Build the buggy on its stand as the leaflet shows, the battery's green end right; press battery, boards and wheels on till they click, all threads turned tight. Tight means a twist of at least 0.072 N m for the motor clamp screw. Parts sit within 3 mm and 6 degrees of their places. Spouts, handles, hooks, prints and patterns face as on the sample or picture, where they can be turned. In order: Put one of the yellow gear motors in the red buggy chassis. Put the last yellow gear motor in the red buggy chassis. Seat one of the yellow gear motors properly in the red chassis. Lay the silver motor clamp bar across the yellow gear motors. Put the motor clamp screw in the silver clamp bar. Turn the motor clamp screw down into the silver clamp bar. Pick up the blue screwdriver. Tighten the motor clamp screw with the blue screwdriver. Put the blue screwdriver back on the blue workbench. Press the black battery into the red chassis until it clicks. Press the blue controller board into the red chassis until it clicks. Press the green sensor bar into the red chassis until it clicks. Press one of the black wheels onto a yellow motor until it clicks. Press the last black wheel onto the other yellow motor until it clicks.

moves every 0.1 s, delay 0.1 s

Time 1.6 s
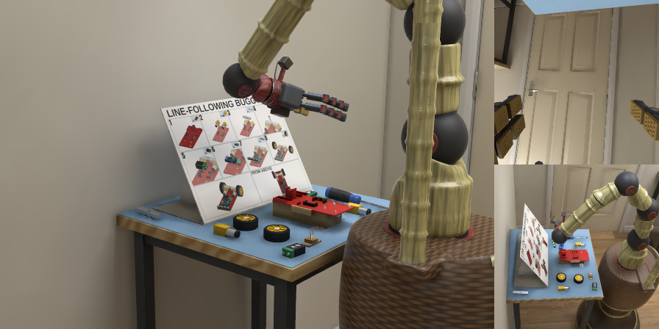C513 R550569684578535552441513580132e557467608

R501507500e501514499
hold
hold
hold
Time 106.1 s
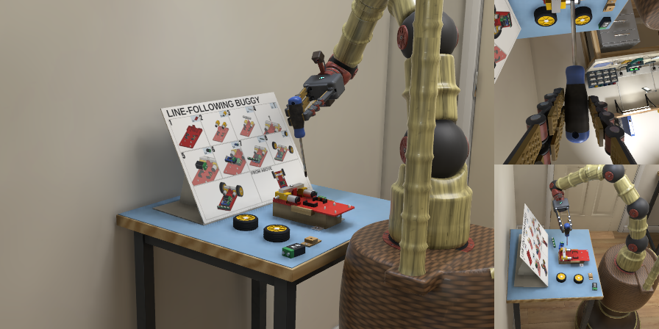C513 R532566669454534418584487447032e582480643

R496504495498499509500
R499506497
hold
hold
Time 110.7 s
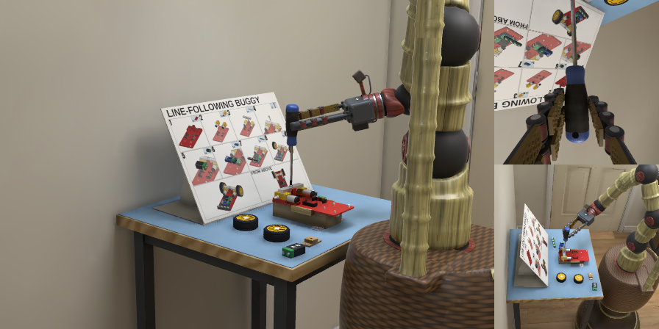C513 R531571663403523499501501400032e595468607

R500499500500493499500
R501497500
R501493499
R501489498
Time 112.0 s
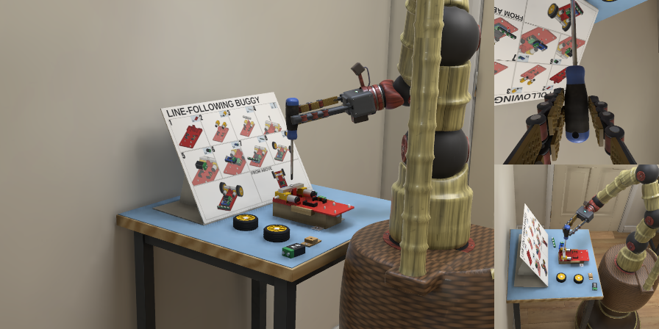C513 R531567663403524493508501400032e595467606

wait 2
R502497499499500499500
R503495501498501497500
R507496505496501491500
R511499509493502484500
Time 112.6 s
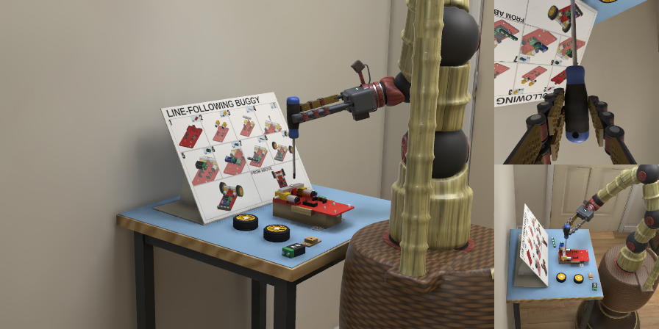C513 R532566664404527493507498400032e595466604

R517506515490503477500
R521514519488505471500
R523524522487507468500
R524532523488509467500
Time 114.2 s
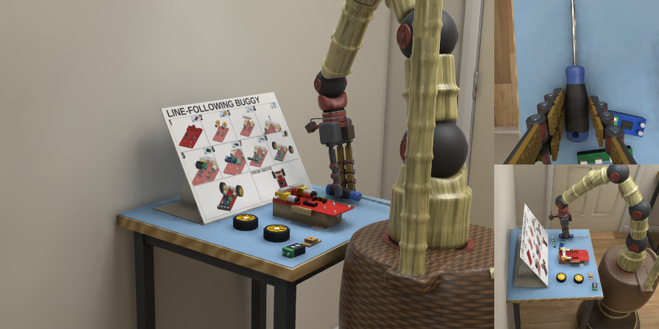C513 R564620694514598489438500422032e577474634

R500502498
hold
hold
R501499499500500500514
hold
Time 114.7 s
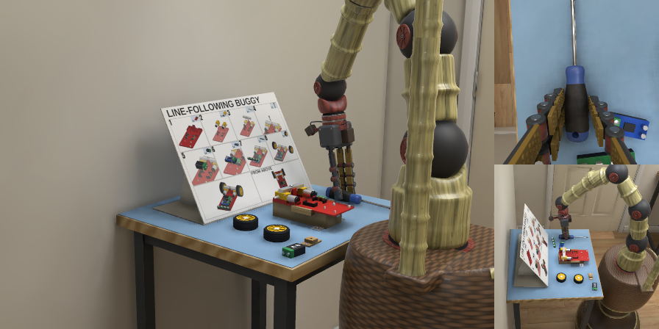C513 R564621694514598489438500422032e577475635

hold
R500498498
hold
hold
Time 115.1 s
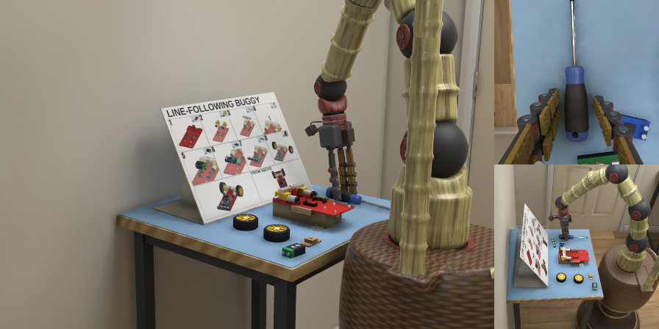C513 R564621694514598489438500422046e577475635

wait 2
R499494499
R498489499
R496481494502498502500
R493475487505494504496
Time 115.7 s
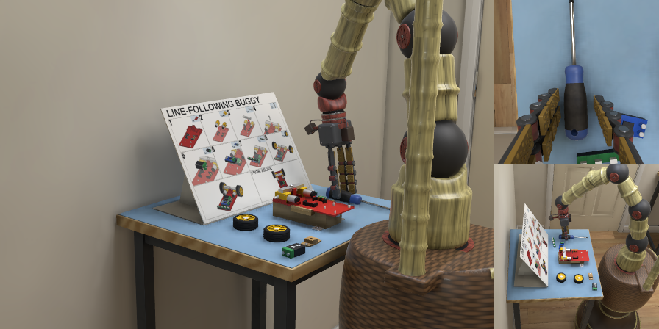C513 R563620694514598489438500422046e577474634

R488469475509489507500
R484466463512484510500
R481466455514481511500
R480468451515479511500
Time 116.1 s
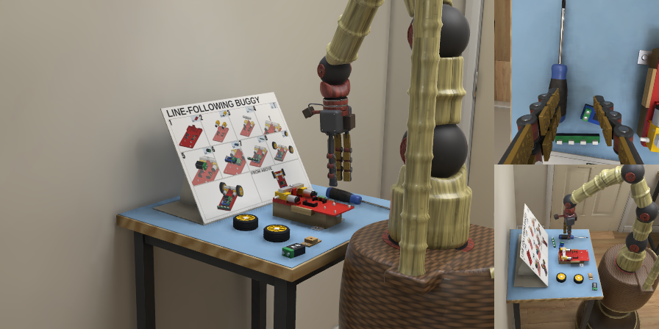C513 R558608684505600503451505413045e583465612

R478475448513474508500
R475483446511469504500
R472493445507464500500
R471501444503460497500
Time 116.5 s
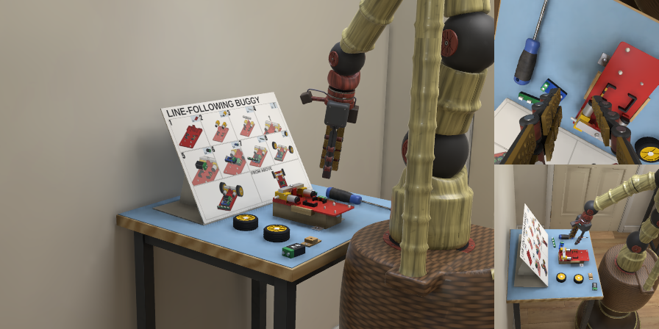C513 R549597662489597523485521403042e597461579

R473506445500463496500
R477507445498469495500
R481506446496477494500
R483506447494483493500
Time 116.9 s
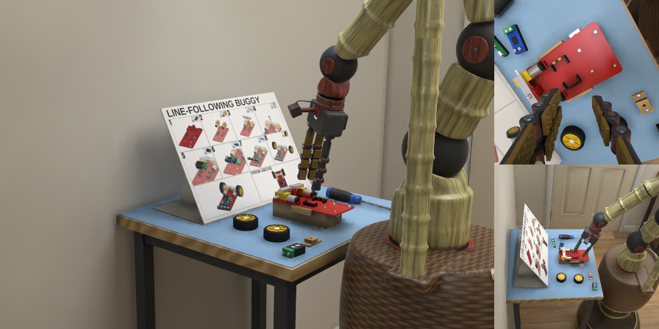C513 R538598641484597520532524409042e606462573

R484506447493487493500
R485506446493489493500
R486507445493489494500
R487509446492489494500
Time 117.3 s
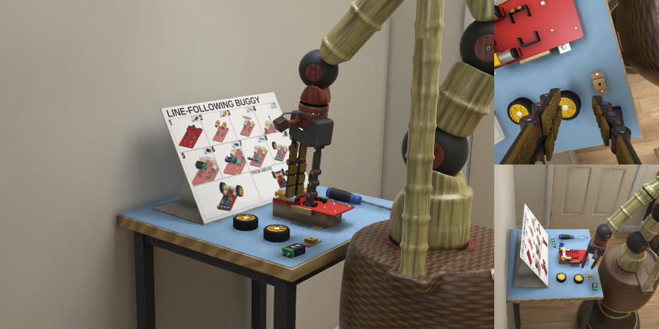C513 R530602615492599510557513419042e606461579

R490512455493491495500
R491514467494494496500
R496513481496497498500
R499510492497499499500
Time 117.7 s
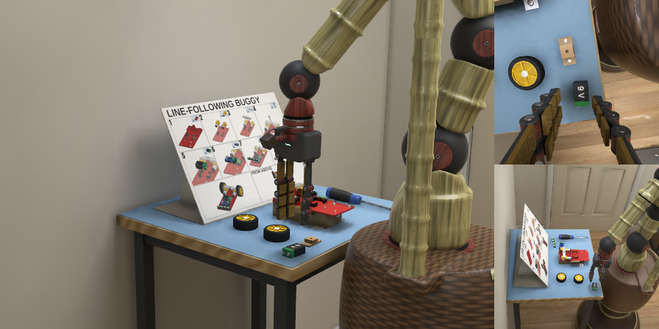C513 R525607596500600502568502427042e596461584

R501505497
R501501500
hold
R501499500
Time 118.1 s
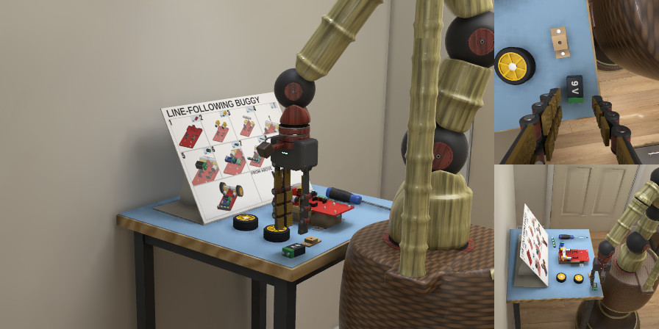C513 R525610594501600500569500428042e592462585

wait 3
R501499501
Re517515497
hold
Re518515497
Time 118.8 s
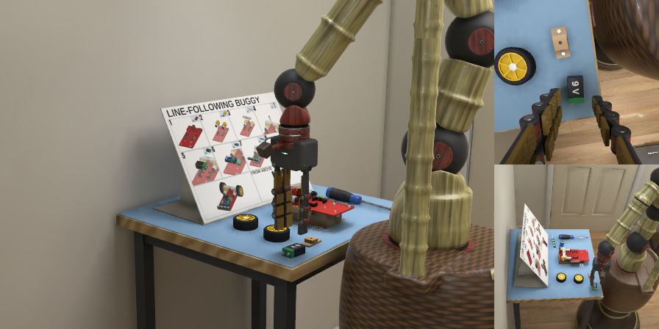C513 R524610594501600500569500427042e591462585

Re518515497
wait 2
R502501501
R502506501e495503501
R502512502500499500500
R503516502
R502517501
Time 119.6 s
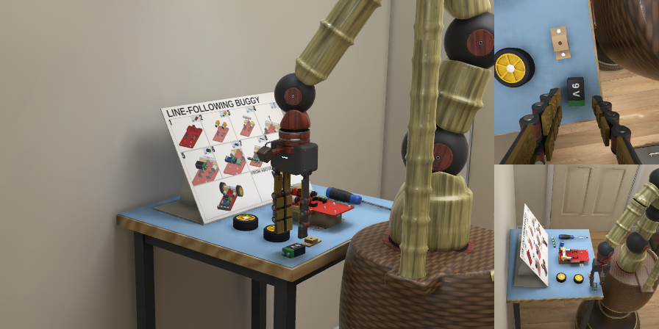C513 R525613594501600500569499428042e589463585

R502516500
R502511500
R502506500
hold
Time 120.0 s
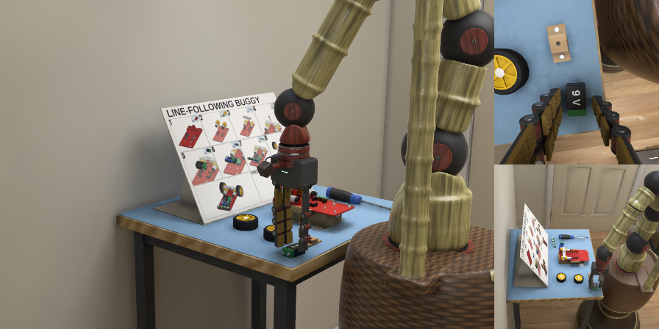C513 R525621594501600500569499428042e582464586

R501499500
R501499500500500501460
R501499500500500501460
R501499501500500500460
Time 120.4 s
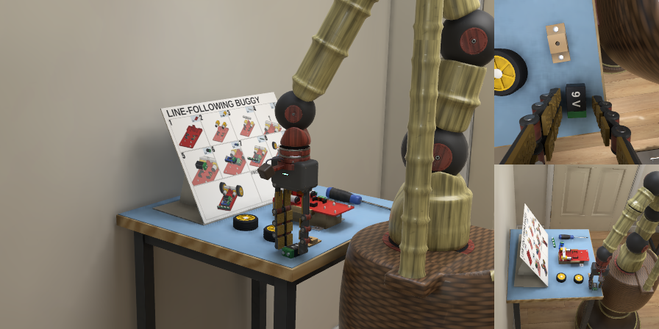C513 R525621594500600500569500428042e581464586

hold
R501498500500500500463
hold
hold
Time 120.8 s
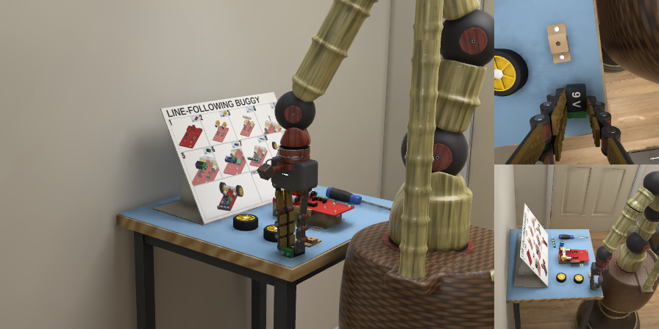C513 R525621595500600500569500428026e581464586

hold
hold
hold
hold
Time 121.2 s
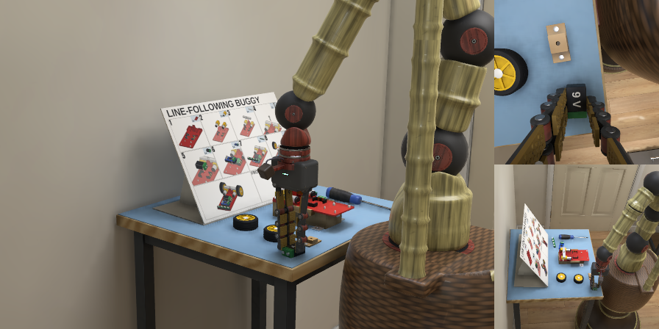C513 R525621594500600500569500428026e581464586

hold
R502495501500499500500
R502491502500497501500
R503485506501490503500
R504481511503482504500
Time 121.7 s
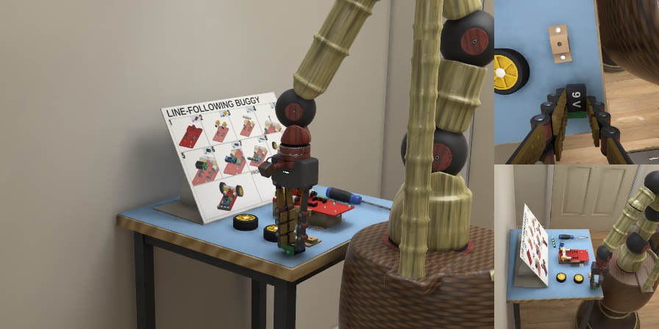C513 R525620595500600500571500429025e583464586

R506480517505473506500
R507481522507466507500
R507481524508463507500
R507482523509463506500
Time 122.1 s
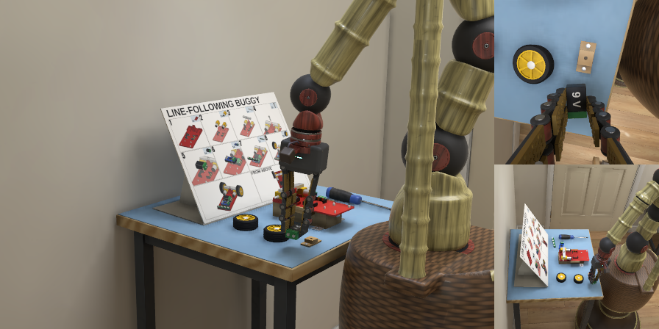C513 R527612602490599504592511461025e599463583

R507485523511463504500
R507487524512463503500
R508490524511463500500
R509492524511463497500
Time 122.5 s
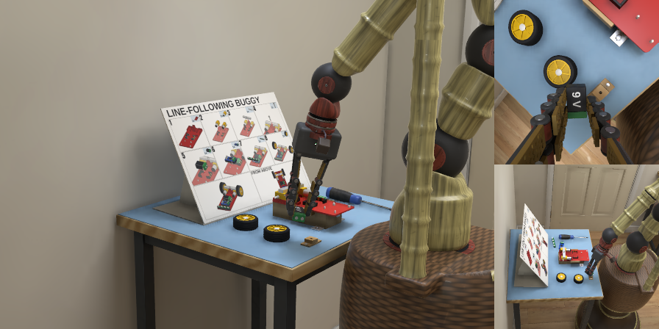C513 R530606612478597510596520518025e611463577

R509494525512462494500
R509495526512461493500
R509495526512461493500
R509495526511461493500
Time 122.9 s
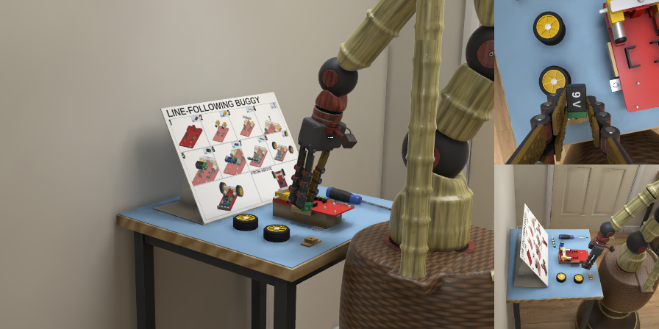C513 R533603622478597513572507569025e611463574

R509495525510461492500
R509495525509461491500
R509496525507461490500
R509497525504461488500
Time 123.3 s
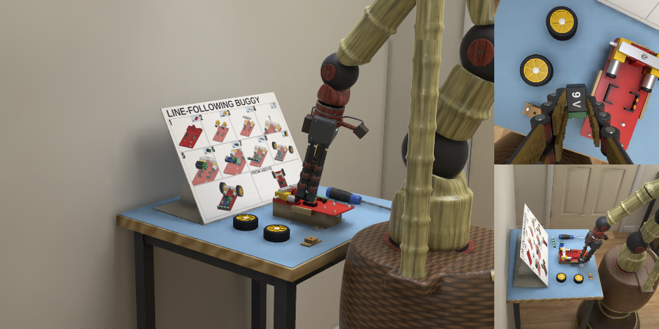C513 R536602633480597515521489597025e607463573

R509497526501460488500
R510497526499459488500
R510499524497460489500
R509502521497463490500
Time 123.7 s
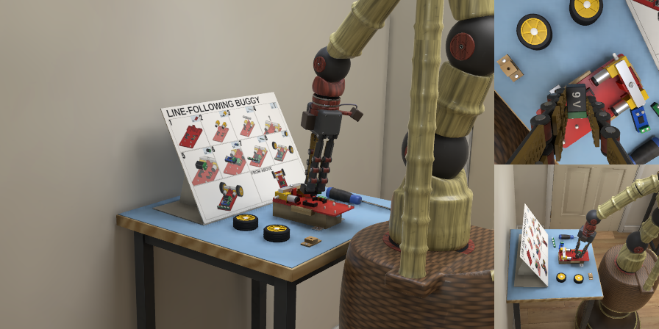C513 R539601643488599509468488594025e597461581

R506507517497471493500
R505511511498481496500
R503511505499490498500
R502509501
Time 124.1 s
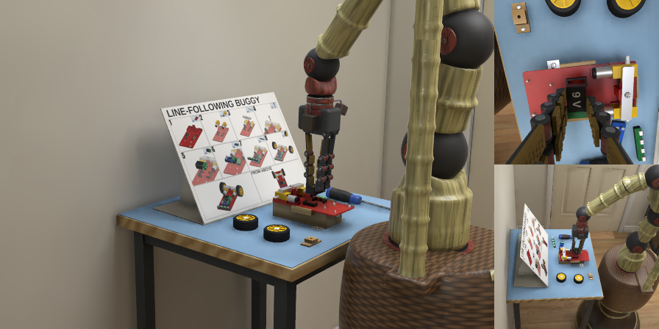C513 R542603651499600501427499568025e588462592

R501504500
hold
hold
hold
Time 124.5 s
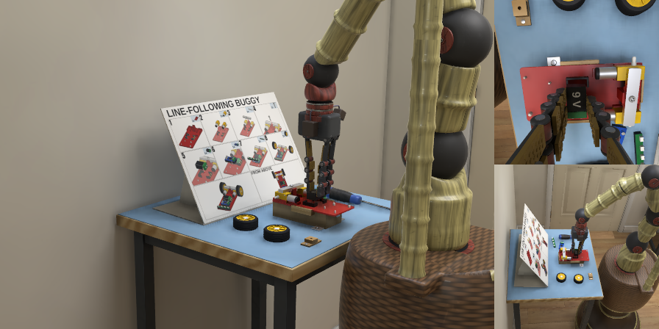C513 R542607652500600500423500564025e587462594

R499499499
R497499499
R498501499
R500503499
R501504499
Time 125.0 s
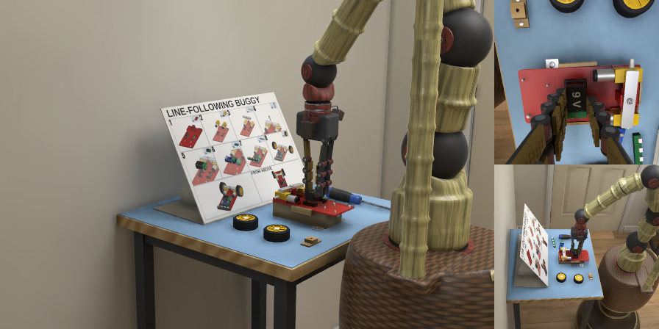C513 R541607652500600500423500564025e586463595

R501504499
R501504500
R501506500
R501498500
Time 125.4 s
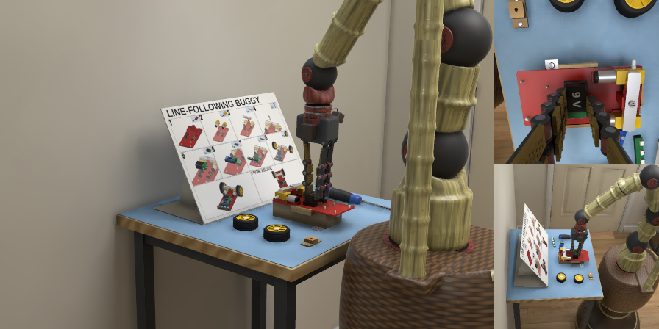C513 R541609652499600500423499564025e585463596

hold
hold
hold
hold
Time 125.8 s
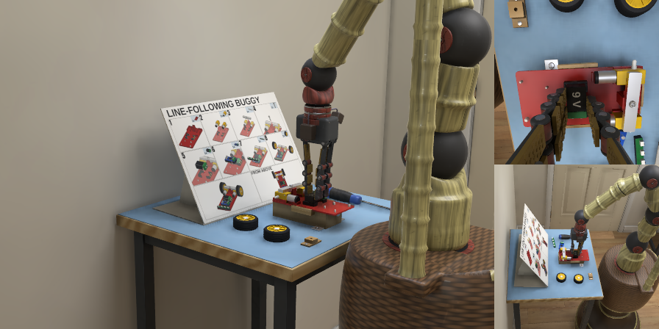C513 R541609652500600500423500564025e585463595

hold
R501500499
R501503499
R501505499
R502507499
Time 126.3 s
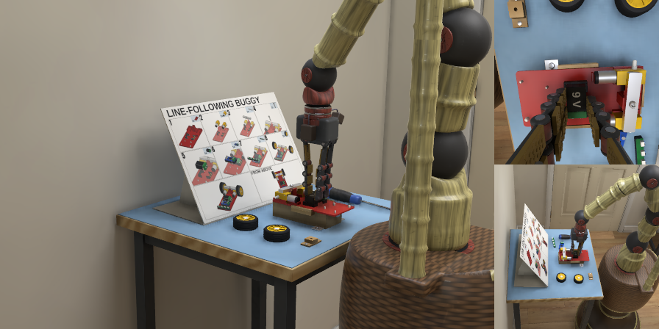C513 R541609652500600500423499564025e585463596

hold
R502506499499500500500
hold
hold
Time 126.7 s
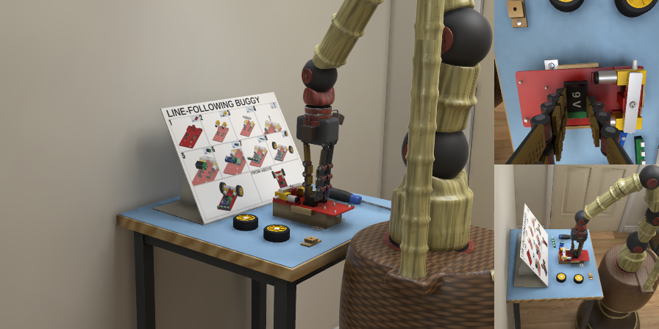C513 R541609652499600500423499564025e585463596

R502508499
R502510499
hold
hold
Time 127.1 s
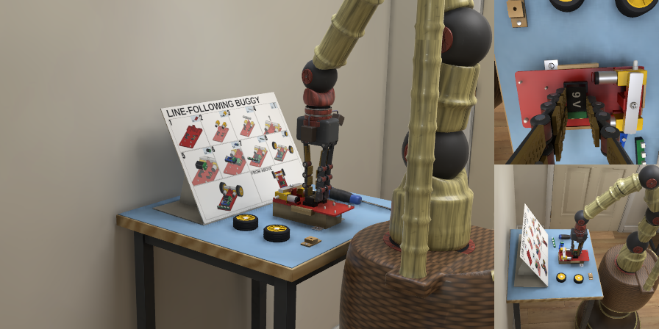C513 R541611652499600500423499564026e584463597

R501502499
R501498500500500500510
R501497500500500500509
hold
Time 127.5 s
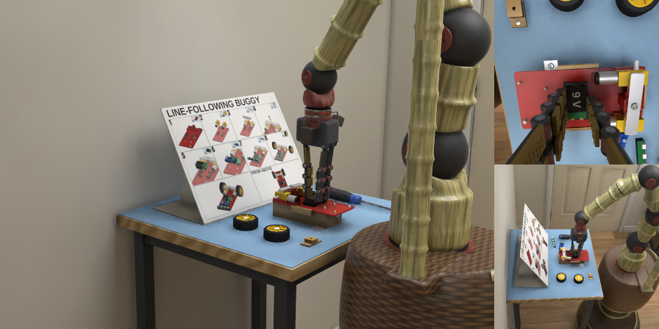C513 R541611652499600500423499564025e585463597

hold
hold
hold
hold
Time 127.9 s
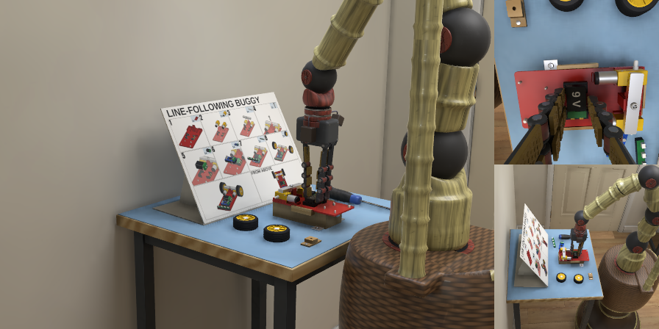C513 R541610652499600500423500564034e585463596

hold
R501496500
R501492500
R501486502501503501500
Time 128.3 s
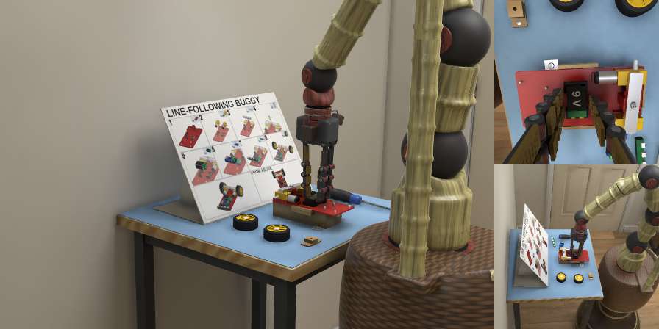C513 R541609652499600500423500564035e585463596

R502482505503508502527
R502481511507517506500
R503483518510527509500
R504486524510536512500
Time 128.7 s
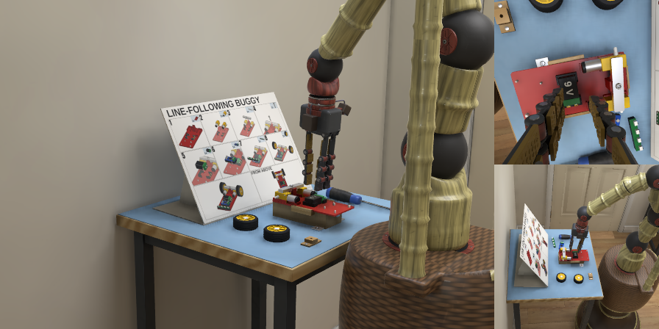C513 R542602656494599508437490577035e590462590

R503489528508542514500
R504490530504545513500
R505490531499546511500
R505495530494545509500
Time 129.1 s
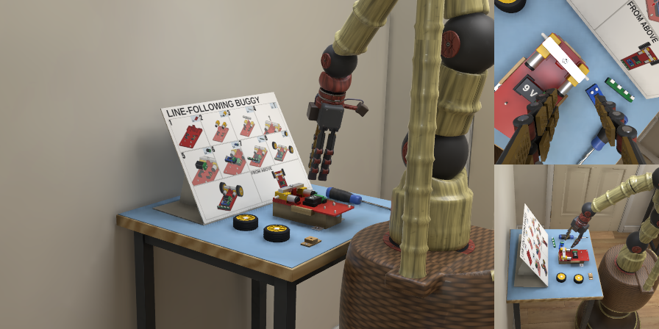C513 R543598668485596523498476597056e594462585

R505502529490545506500
R505513527486543501500
R504521524483539498500
R504525519485532496500
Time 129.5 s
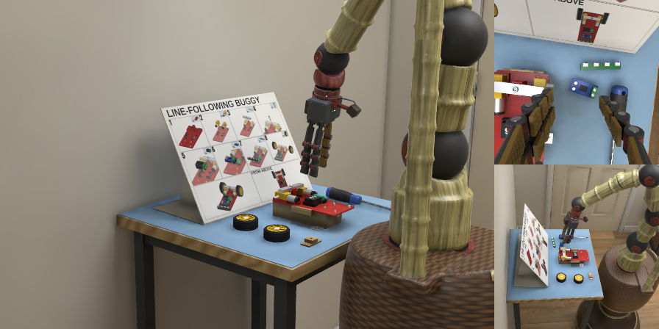C513 R544601680493599513559493580062e587463598

R504525513489523495500
R503519506494513497500
R502512501
R501504498501501500500
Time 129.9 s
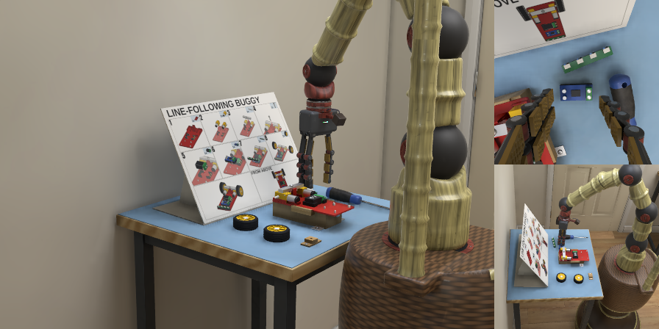C513 R545611686500600499580500560062e578468617

hold
hold
hold
R500499500
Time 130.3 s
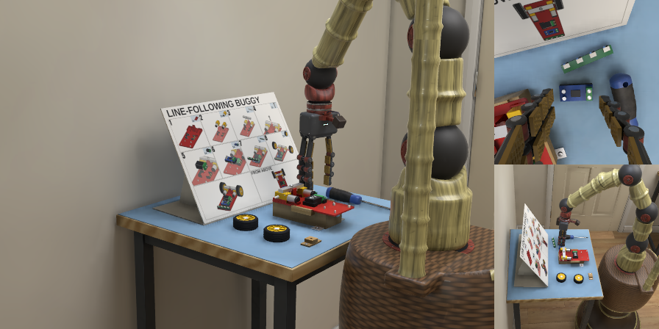C513 R545612685500600500580500560062e578469618

hold
R501500499
R501503499
R500508499
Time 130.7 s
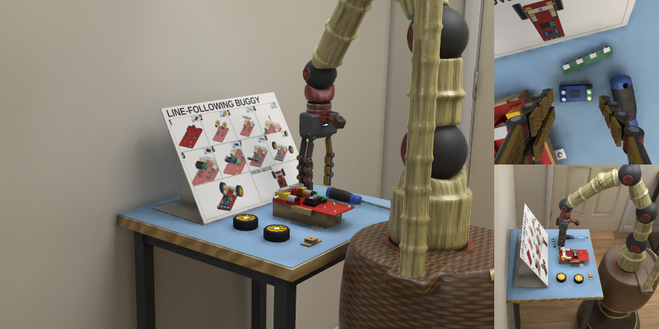C513 R546613685500600500580500560062e578469618

R500512499
R500513499
R501513499
R501512499
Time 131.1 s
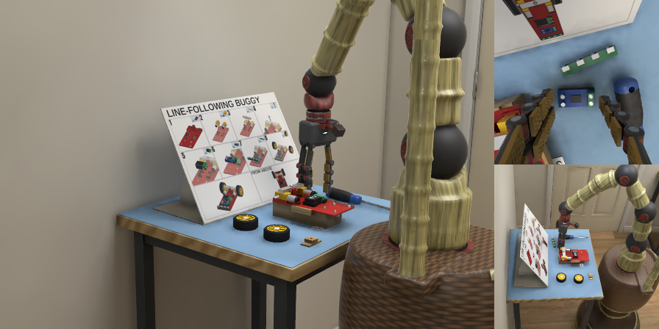C513 R545618685500600500580500560062e576471622

R501510499
R500507500
R500504499
R500502499
